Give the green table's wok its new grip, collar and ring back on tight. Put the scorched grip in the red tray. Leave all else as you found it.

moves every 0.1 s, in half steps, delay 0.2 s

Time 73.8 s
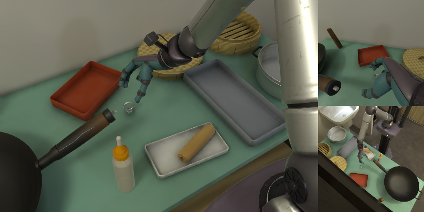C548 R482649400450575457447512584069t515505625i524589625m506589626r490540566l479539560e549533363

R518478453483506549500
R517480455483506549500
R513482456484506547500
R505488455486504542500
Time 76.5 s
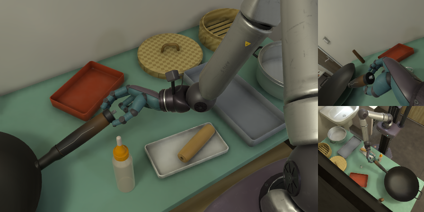C548 R470648377420534451449501586042t515515625i524573626m506572626r490540566l479539560e559552377

Rt500505500i500494500m500494500
Rt500505500i500494500m500499500
Rt500504499i499498499m500498499
Rt501510498i499497499m500496498r500500498l500500498
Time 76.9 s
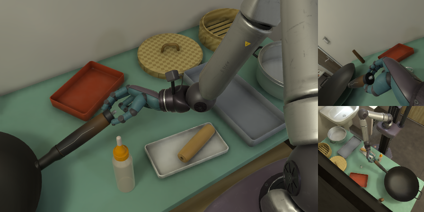C548 R470648377420534452449501586033t515519625i524567626m506568626r490540566l479539560e559552378

R509496503t501515497i499494498m500492497r500500497
R516492508t501515497i499493498l501500497
R525488513t501516497i499491498m500491497r500500497
R527488514r500500497l501501497
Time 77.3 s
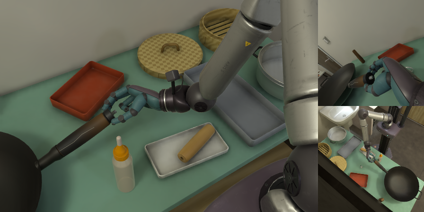C548 R471648377420534451449501586031t515521624i524567626m506567625r490540564l479539558e559552377

R529488514i499492498r500500497
R529488514r500500497l500500498
R529486514r500500497l500500498
R527488514
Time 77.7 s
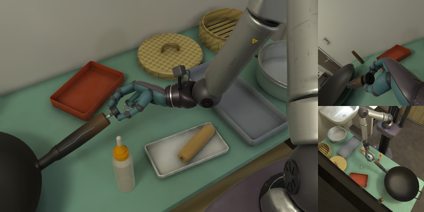C548 R475646380420534452449501586031t515520624i524566625m506567625r490540560l479540555e562549376

R520490511r500501498l500501498
hold
hold
R503498499r499501499l500501499
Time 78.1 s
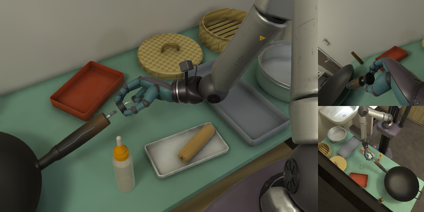C548 R478645382420534452449501586031t515520624i524566625m506567625r490541558l479541552e564548375

hold
hold
Rr500501499
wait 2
R521492512
R540488524503500499500
R547490535508500488500
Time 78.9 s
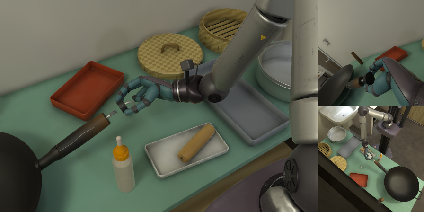C548 R479645382420534451449501586031t515520624i524566625m506567625r490542556l478542551e564548375

R543498536517500476500
R534506535521500465500
R530512536524500460500
R527516537525500458500
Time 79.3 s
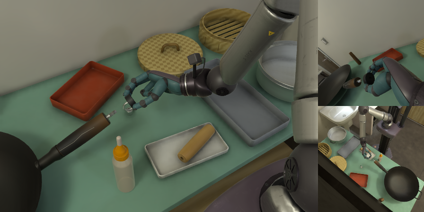C548 R485644388422542454449500586031t515520624i524566625m506567625r490542556l478542551e565542371

R527518537527498459500
R527518537528498457500t503516497r500501499
R527518537528500457500
R526518536528500457500
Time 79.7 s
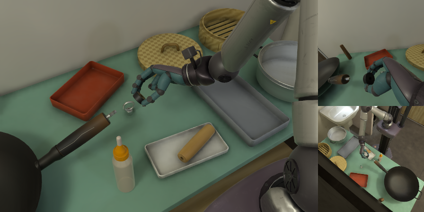C548 R490648394434564460448500586031t515520624i524566625m506567625r490542556l478542551e561535366

R526520536526500456500
R524520536526500456500
R523520538528500457500
R524522536528500457500
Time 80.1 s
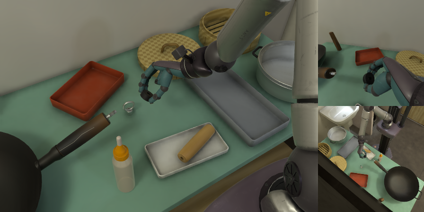C548 R494651399450581469448500585031t516520625i524566625m506566625r490543556l478542551e557531363

R522524533528500457500t500516497m500493498
R520526528526500456500
R517528525526498456500
R512530521525498458500
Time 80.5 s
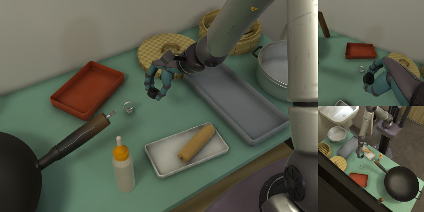C548 R498655406470594482448500585031t516520625i524566625m506566625r490543556l478542551e549529360

R509538518524498460500
R501564515519500470500e347556471
R494594511e356588495
R485616501507500492500e363614504
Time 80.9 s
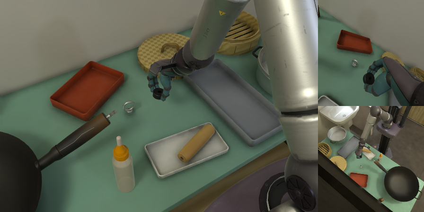C548 R502662410495600496447501585031t515520625i524566625m506567626r490543556l478542551e526532354

R480622491e376624504
R481602487
R489576490
R496548494
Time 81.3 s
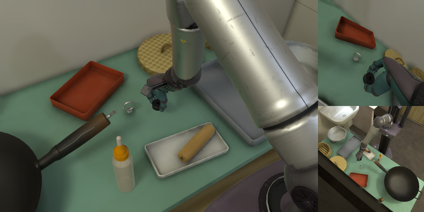C548 R500677411500600499447501585031t515520625i524566625m506567626r490543556l478542551e511545355

R501530498
hold
hold
R503502499
